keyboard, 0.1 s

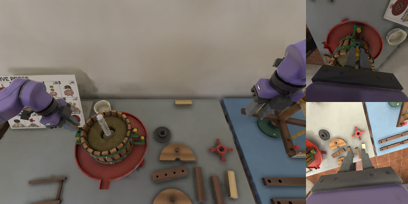R 330 392 264, 0 100 0, 98 0 -17, 28. L -316 525 286, 24 97 0, 1 0 100, 15. Base. Head 0 52. Camera 754, 0 79 62, 100 0 0

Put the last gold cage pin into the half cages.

L> a1 f2 s1 x14
